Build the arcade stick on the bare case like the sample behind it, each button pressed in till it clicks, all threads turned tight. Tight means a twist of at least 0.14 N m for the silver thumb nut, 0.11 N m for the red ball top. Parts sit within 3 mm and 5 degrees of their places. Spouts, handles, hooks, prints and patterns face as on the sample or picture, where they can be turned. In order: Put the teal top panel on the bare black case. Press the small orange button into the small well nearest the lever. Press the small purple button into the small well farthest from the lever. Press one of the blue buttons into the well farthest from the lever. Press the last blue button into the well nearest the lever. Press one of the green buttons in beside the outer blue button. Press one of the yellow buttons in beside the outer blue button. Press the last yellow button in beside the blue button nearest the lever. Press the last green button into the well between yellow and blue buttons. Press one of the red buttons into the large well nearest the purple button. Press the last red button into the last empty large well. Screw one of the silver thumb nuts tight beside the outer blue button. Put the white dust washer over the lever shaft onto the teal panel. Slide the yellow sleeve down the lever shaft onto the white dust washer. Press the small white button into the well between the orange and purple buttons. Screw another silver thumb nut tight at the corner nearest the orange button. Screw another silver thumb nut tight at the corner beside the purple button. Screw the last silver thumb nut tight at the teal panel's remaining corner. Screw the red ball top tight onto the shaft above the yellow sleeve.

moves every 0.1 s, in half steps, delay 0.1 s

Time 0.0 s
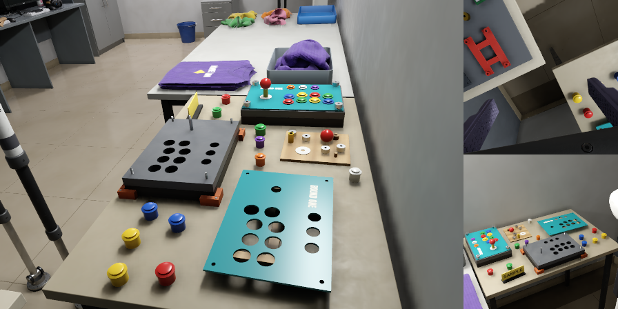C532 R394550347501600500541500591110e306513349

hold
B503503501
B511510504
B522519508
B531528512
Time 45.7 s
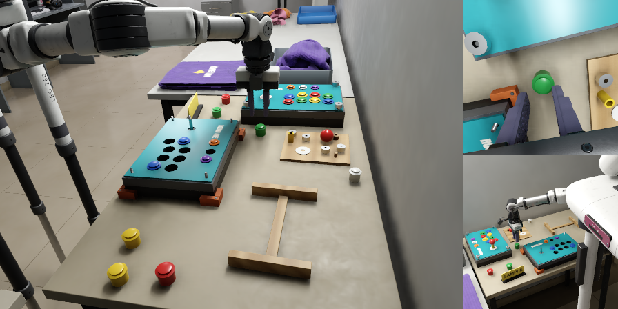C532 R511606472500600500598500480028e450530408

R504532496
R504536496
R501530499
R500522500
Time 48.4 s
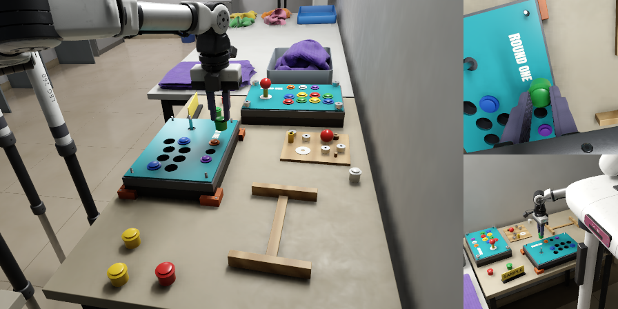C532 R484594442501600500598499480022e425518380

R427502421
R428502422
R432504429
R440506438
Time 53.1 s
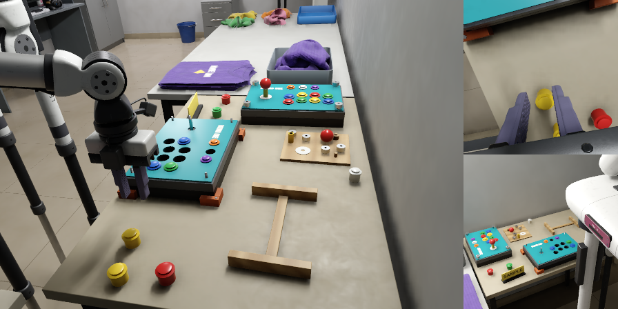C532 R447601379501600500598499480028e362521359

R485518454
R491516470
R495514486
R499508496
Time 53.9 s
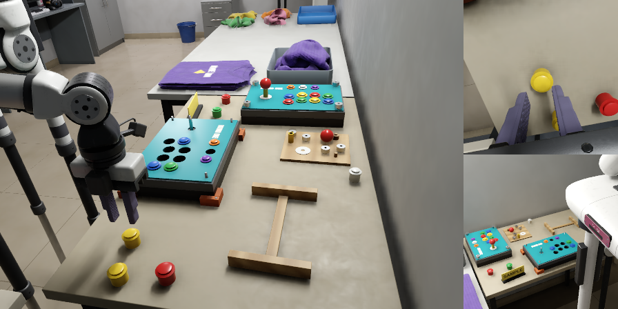C532 R444606370500600500598499480028e357524359

R504536502
R501530501
R499524501
R500516500
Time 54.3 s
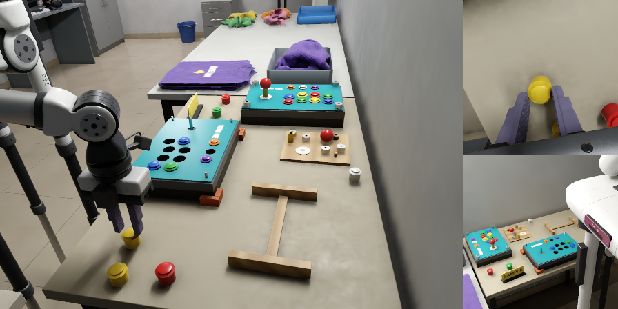C532 R445613370500600500598500480028e359527358

hold
R500502500
R500500500500500500471
hold
hold
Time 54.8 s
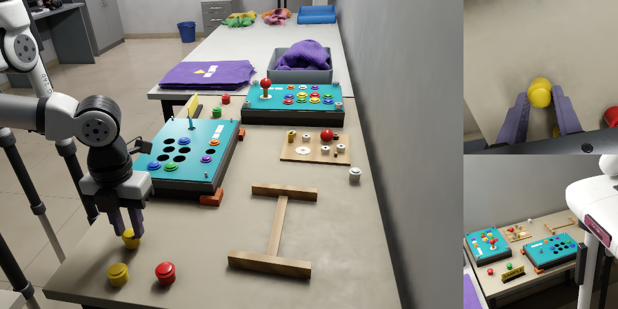C532 R445614370500600500598500480028e360529358

hold
hold
hold
R501482513
R503464527
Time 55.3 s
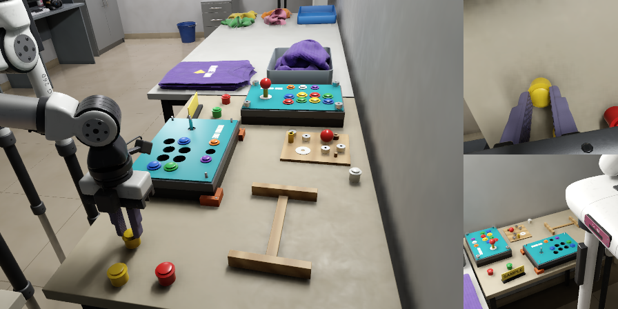C532 R445614370500600500598500480022e360529358

R505454550e506480503
R508454571
R512456587500500500500
R512456592
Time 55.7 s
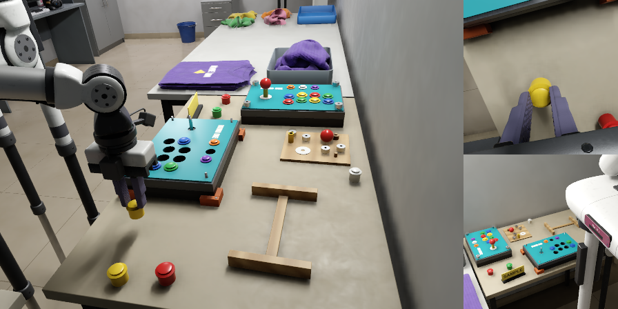C532 R446604383500600500598500480022e361524358

R510458597
R510460597
R512464598501500499500
R512468595
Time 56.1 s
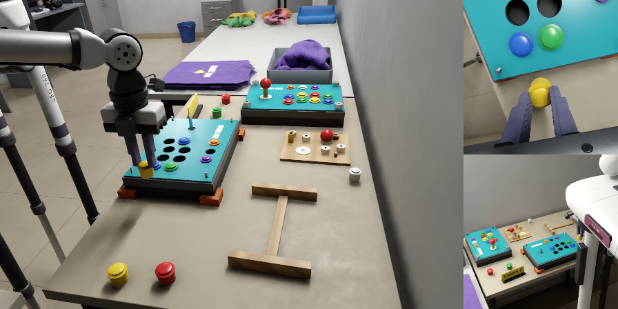C532 R448595404500600500598500480022e371518360

R511480588
R510494578500500500500e562508505
R508514558e551534496
R504528537e537536496
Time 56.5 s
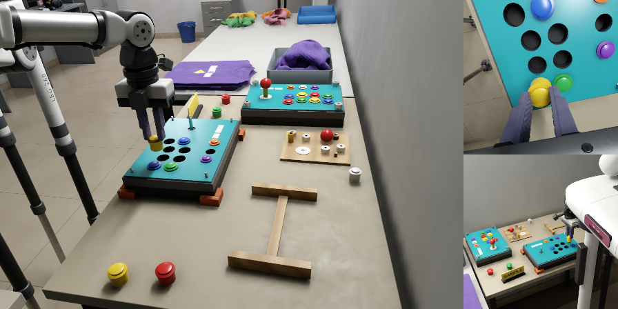C532 R450592422500600500598500480022e384515362

R502528517e523524498
R501520507
R500512500
hold
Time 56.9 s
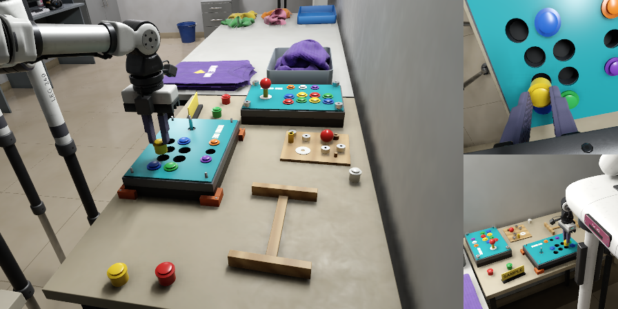C532 R451597426500600500598500480022e390521361

R500500500
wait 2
R500508500
R503514500
R503516500
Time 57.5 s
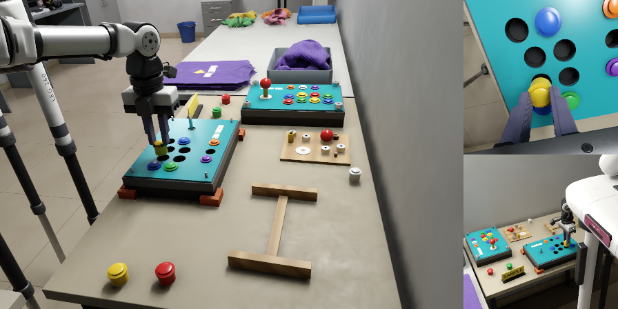C532 R451598425500600500598500480022e390521361

R500514500
R500514500
R500516500
R500520500
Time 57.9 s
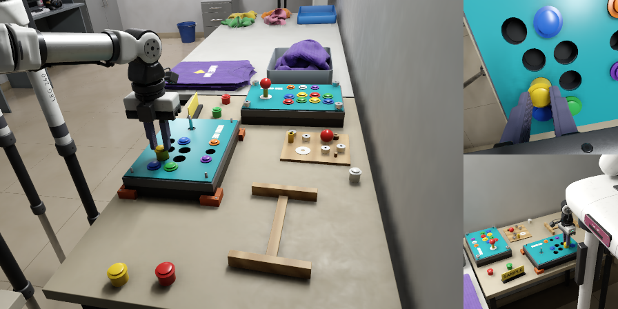C532 R451601426500600500598500480022e391523361

R499524499
R500524500
R500522500
R500526500
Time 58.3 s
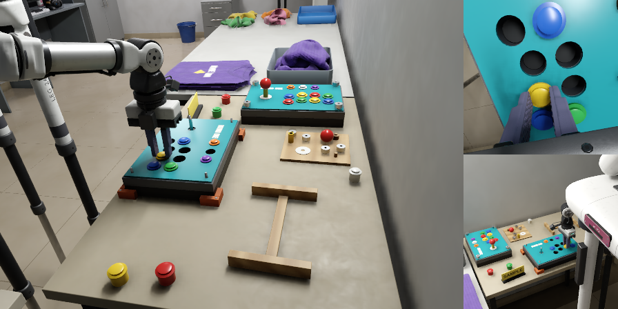C532 R451606426500600500598500480022e392525361

R500538500
R500540500
hold
hold
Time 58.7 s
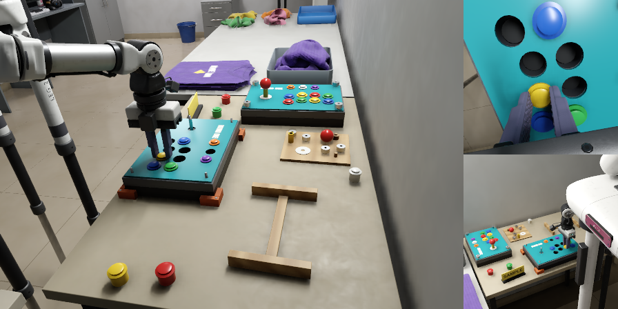C532 R451607426501600499598499480022e393525361

R500520500
R500504500501500501510
R500502500501500501506
hold
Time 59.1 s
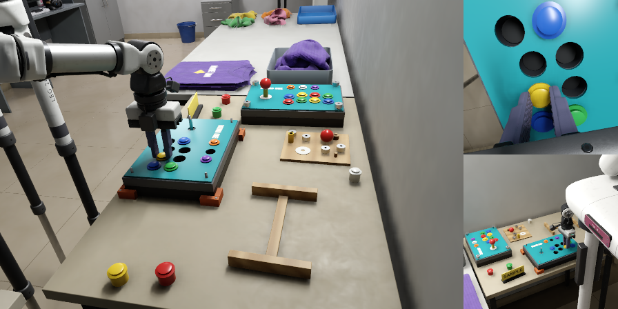C532 R451607425500600500598500480022e392525361

hold
hold
hold
R500498500
R499478496
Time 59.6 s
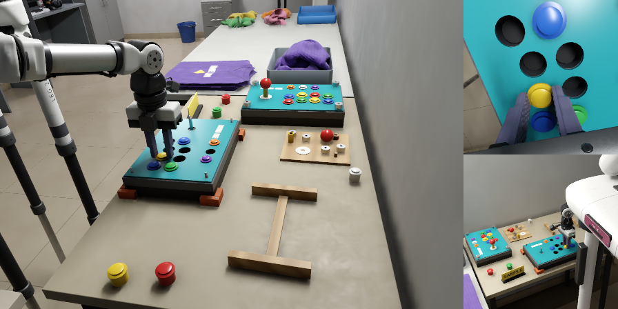C532 R451607426500600500598500480028e392525361

R499456484
R495454453
R492464420
R490482401
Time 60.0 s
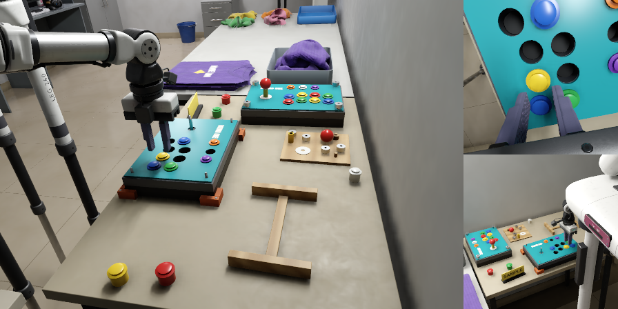C532 R450599421500600500598500480028e386521360

R490498392
R489506388
R489510388
R488510389
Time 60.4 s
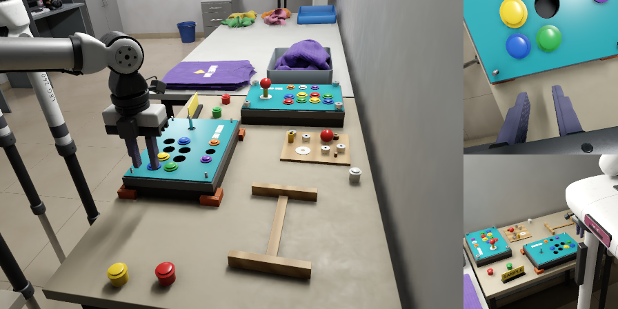C532 R448598398500600500598500480028e369522358

R488510389
R489510391499500501500
R490512392
R490514401
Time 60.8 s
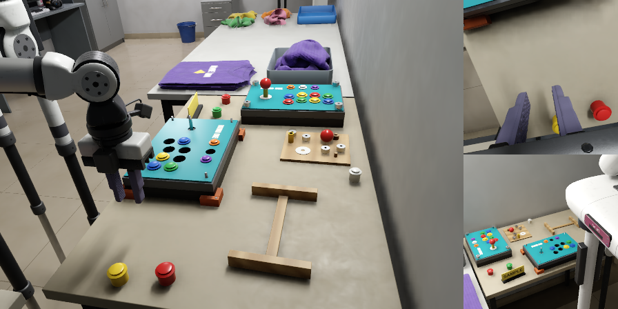C532 R446600374500600500598500480028e359525358

R491514410500500500500
R493514428
R494516446
R496516466
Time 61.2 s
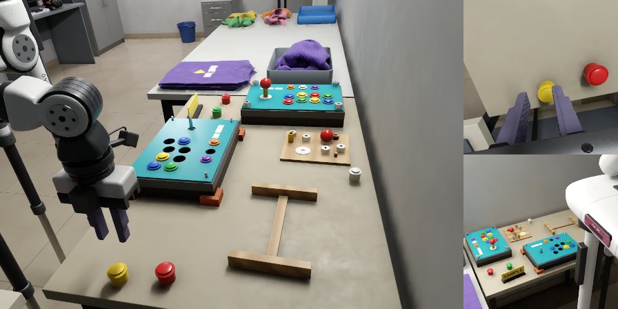C532 R444603354500600500598500480028e356528358

R499514482
R500508492
hold
hold
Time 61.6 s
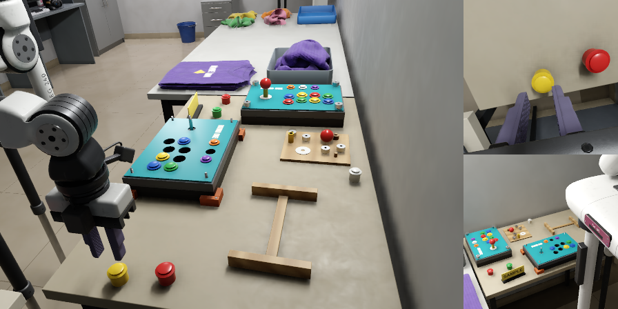C532 R444605349500600500598500480028e356530358

hold
R503516500
R504532502
R504536502
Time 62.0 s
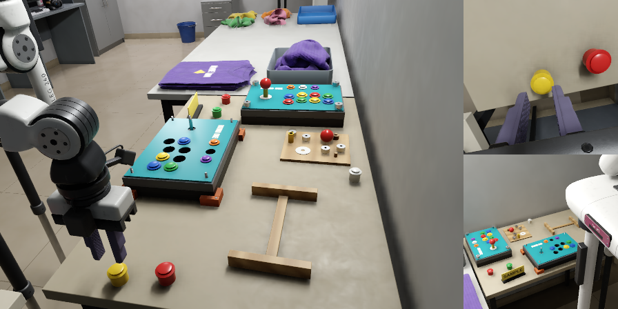C532 R444608349500600500598500480028e356531358

R503530500
R501524501
R501516501
hold
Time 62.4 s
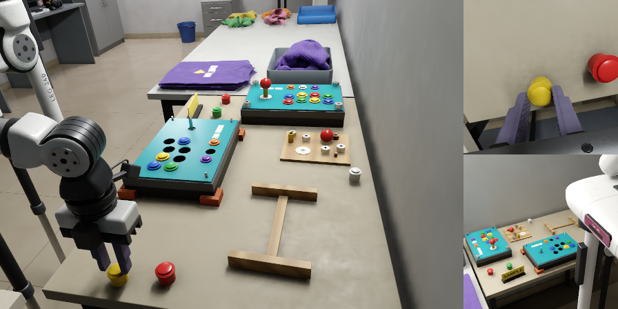C532 R445614349500600500598500480028e357534357

hold
R499500499500500500471
hold
R500500500
hold
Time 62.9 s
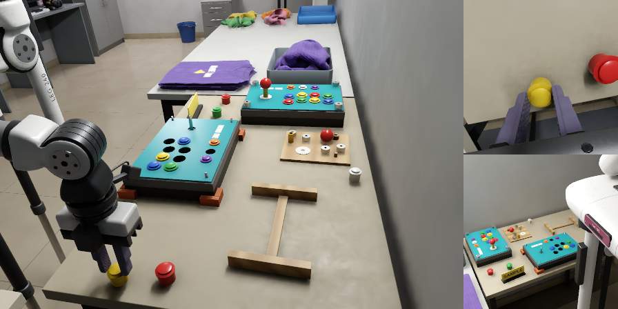C532 R445614349500600500598500480026e357535357

hold
hold
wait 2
R502482514e500500500
R507466531e499490501
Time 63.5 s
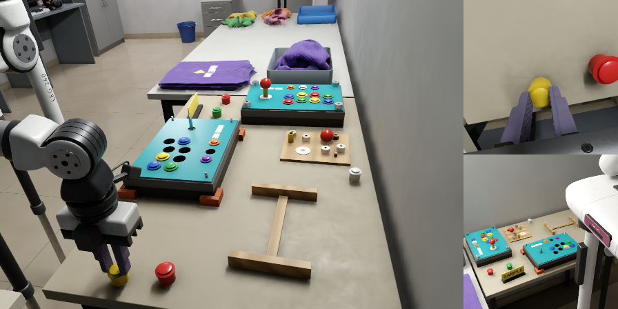C532 R445614349500600500598500480022e357535357

R513460559e507478502
R518462581
R522464594
R523468601500500500500
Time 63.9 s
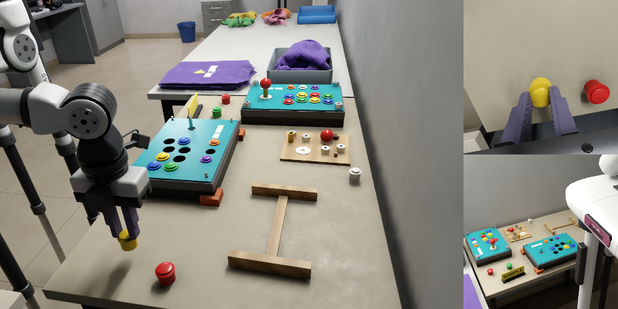C532 R448605364500600500598500480022e359531357

R524470606
R524472606
R524472606
R523472604
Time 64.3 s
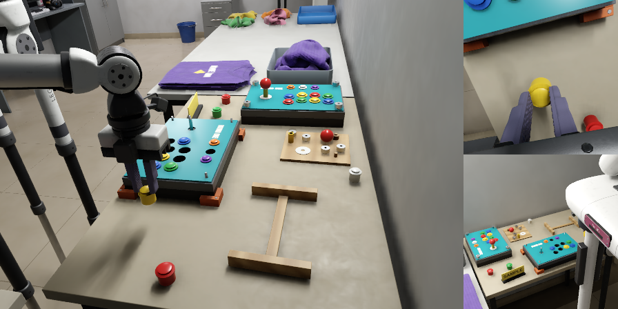C532 R453599387500600500598500480022e367526358

R523472604
R523472604
R524472606
R523478604501500499500
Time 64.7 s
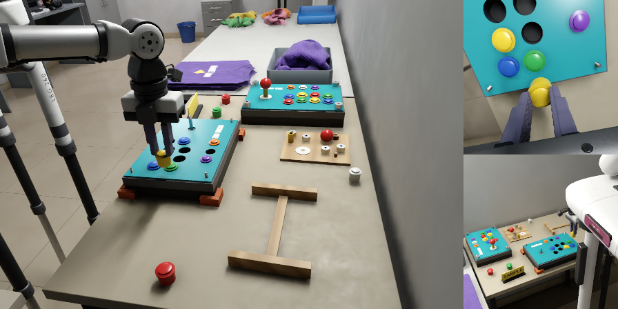C532 R457593409500600500598500480022e381521360

R522490597
R519502586
R514520563500500500500
R510532540
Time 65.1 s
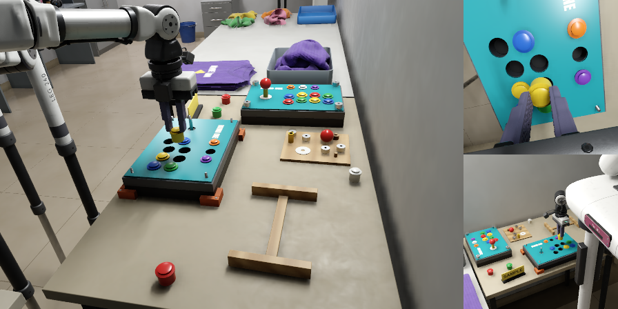C532 R462592429500600500598500480022e398518364

R505530520
R501522507
R500512500
hold
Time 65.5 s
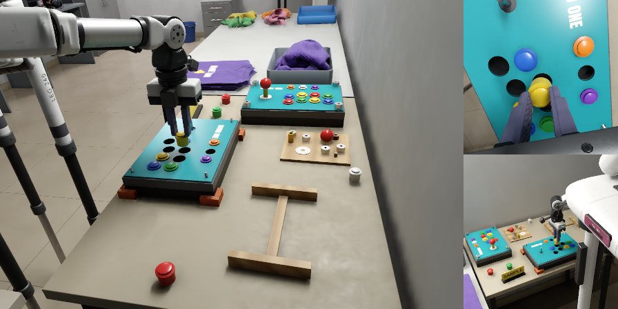C532 R462597433500600500598500480022e405521366

hold
hold
R501508499
R501514499
R503516500
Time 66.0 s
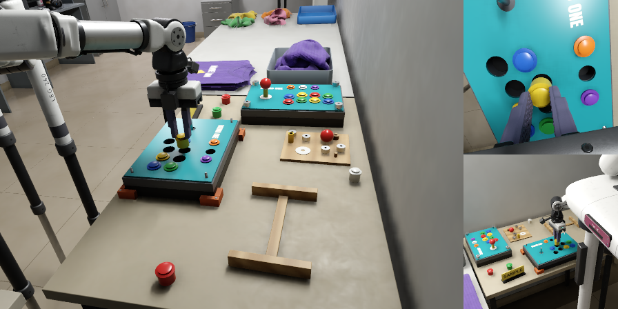C532 R462599433500600500598500480022e405521366

R503514500
R500514500
R499516499
R500520500
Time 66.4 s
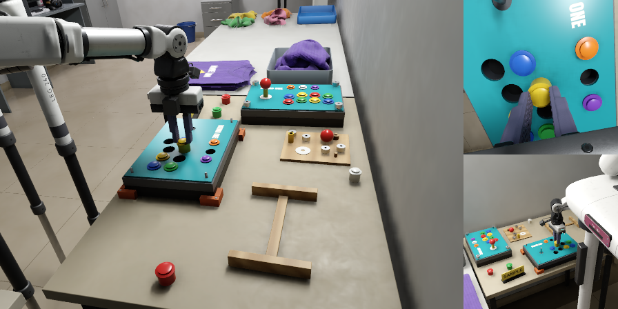C532 R463602433500600500598500480022e405523366

R500524500
R500524500
R500522500
R500526500
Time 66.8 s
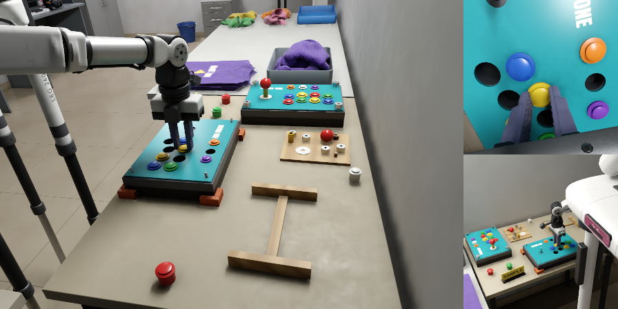C532 R463606433500600500598500480022e406525366

R500538500
R500538500
R500538500
hold
hold
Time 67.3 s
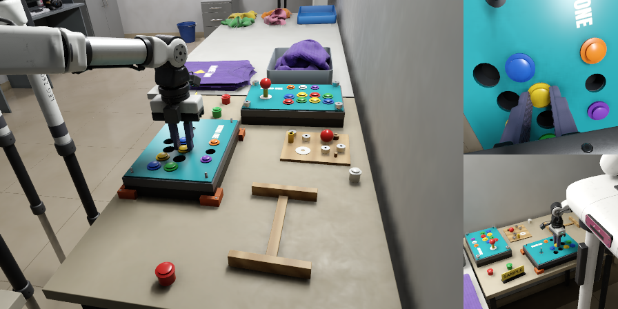C532 R463607433501600500598499480022e407525366

R500520500
R500506500501500501510
R500502500500500500506
hold
hold
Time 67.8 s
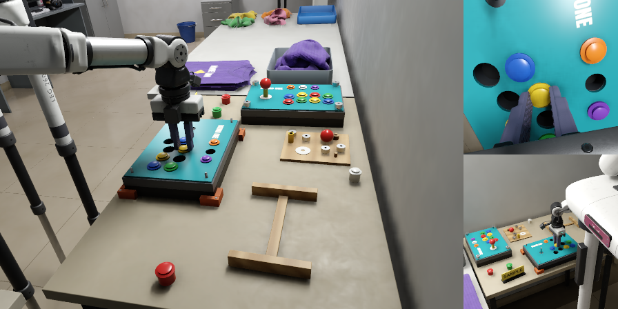C532 R463607433500600500598500480022e406525366

hold
hold
R500498500
R501478501
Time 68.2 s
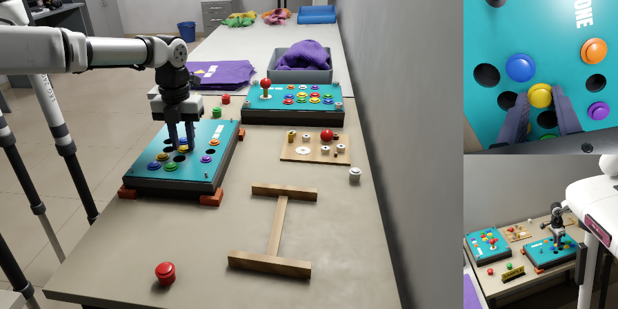C532 R463607433500600500598500480028e407525366

R501456507
R506440527
R511438553
R518454579
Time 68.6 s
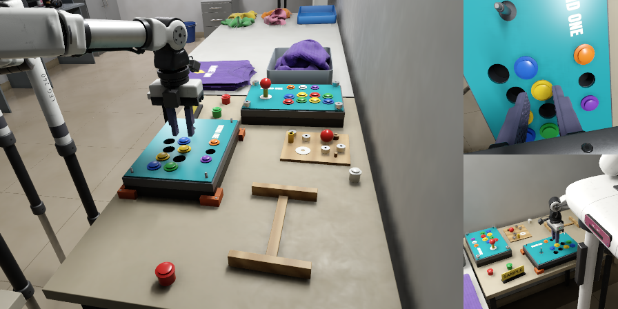C532 R463597437501600500598499480028e407521367

R520474596
R520492604
R521500606
R521504606
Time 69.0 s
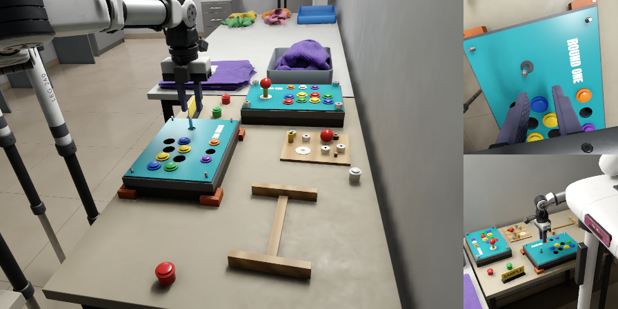C532 R468592458500600499598500480028e422517378

R523506604
R523506604
R521508606
R520510604
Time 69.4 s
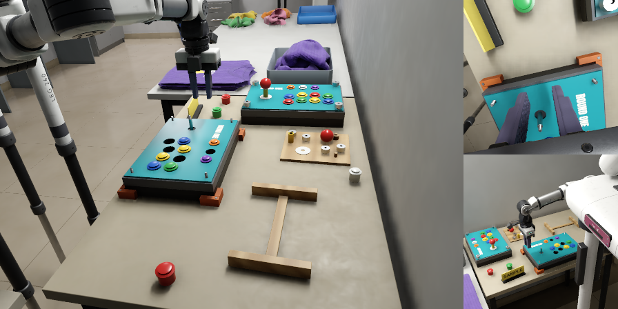C532 R473593480500600499598500480028e439518395

R520514598
R518524587
R515534573
R511540550
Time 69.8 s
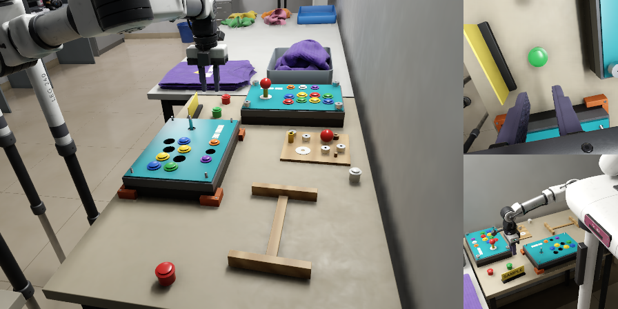C532 R477597501500600499598500480028e451521414

R506540530
R502532514
R501522507
R501512501
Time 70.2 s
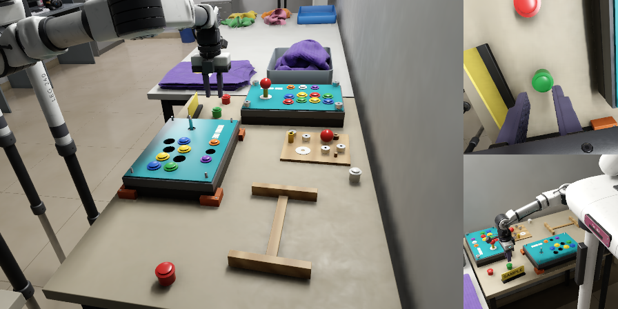C532 R478604507500600499598500480028e454526422

hold
hold
hold
R500516497
R502532493
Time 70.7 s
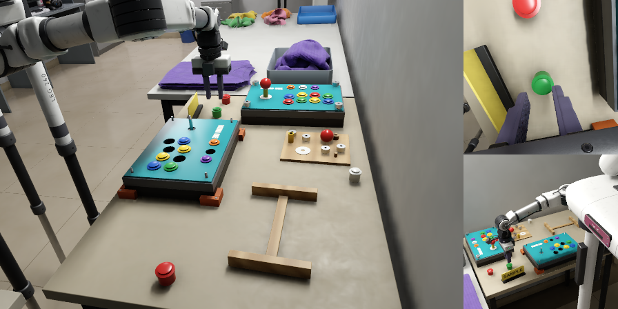C532 R478605507500600500598500480028e455527422

R503536494
R501532499
R500524500
R500514500
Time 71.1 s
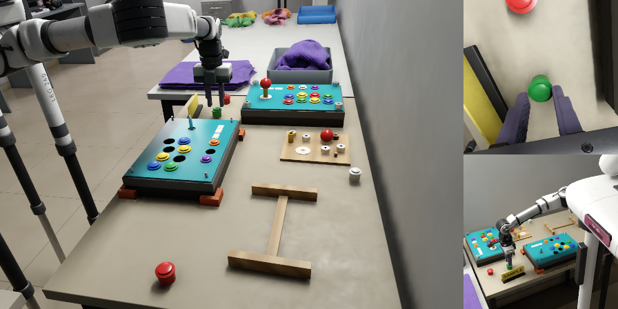C532 R478612506500600500598500480028e455530422

hold
hold
R500500500500500500471
hold
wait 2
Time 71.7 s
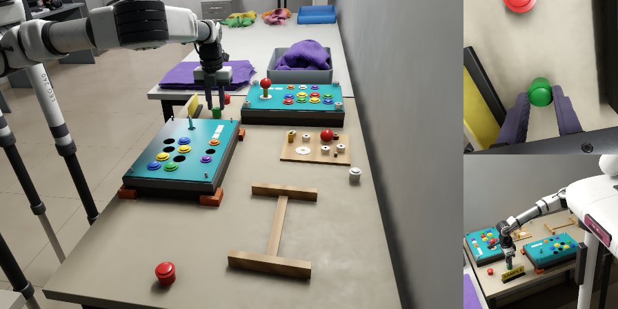C532 R478614506500600500598500480028e455531422

hold
hold
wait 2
R499480499
R497454494
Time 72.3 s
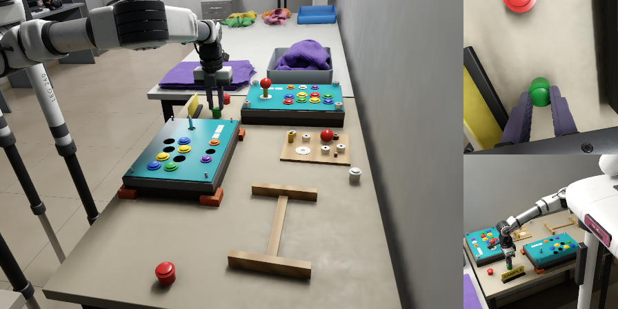C532 R478614506500600500598500480022e455531422

R494432484
R490422471
R482424451
R475432431
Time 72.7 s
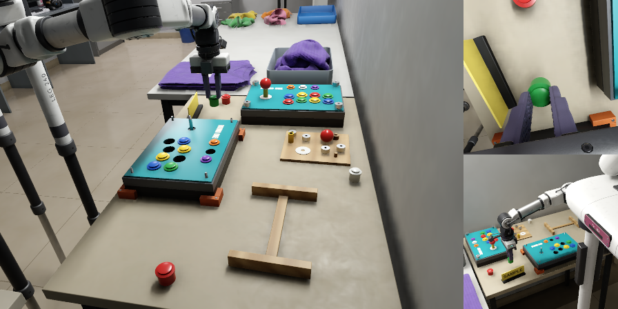C532 R477601502500600500598500480022e453524418

R469450417
R467466408
R467476405
R466480404
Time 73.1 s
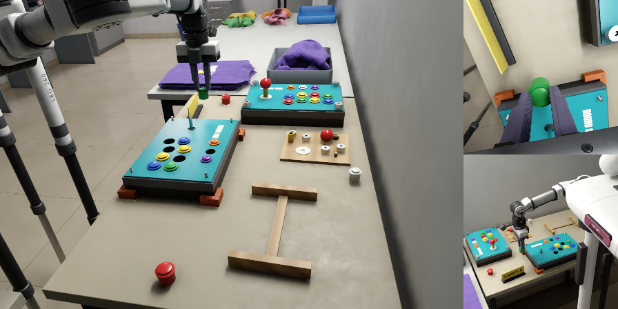C532 R471590485501600500598499480022e442516401

R464482402501500501500
R464482402
R464484402
R466486404
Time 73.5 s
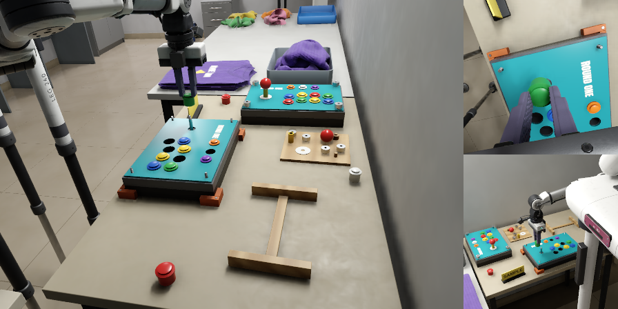C532 R463585464500600501598500480022e426514382

R466496404
R466508407
R473528424
R480546445
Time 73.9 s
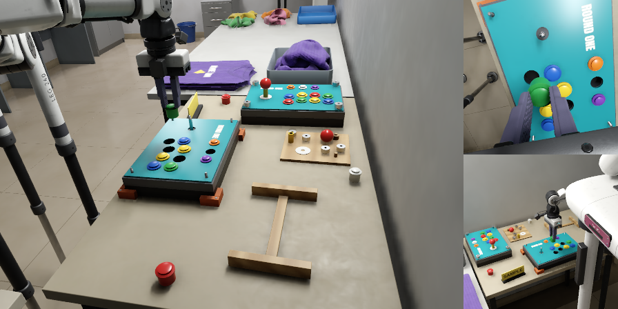C532 R455585443500600500598500480022e405515369

R489552467e477528483
R495546483e493528490
R499534493
R499522499
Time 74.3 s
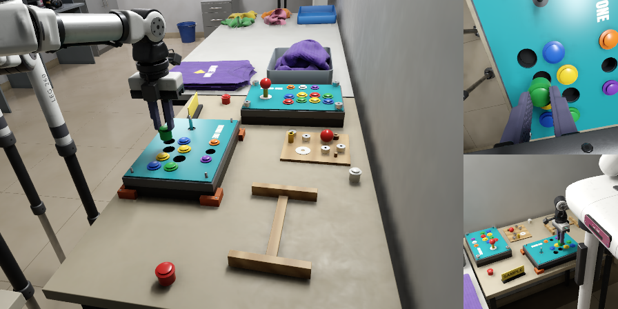C532 R452595435500600500598500480022e399521364

R499512501
R500504500
hold
hold
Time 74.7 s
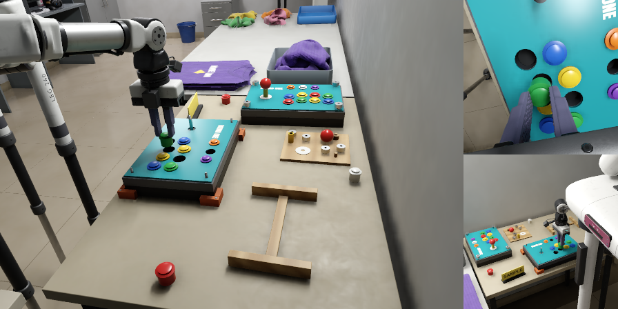C532 R452598435500600500598500480022e399522364

R501506499
R503512497
R501514499
R500514500
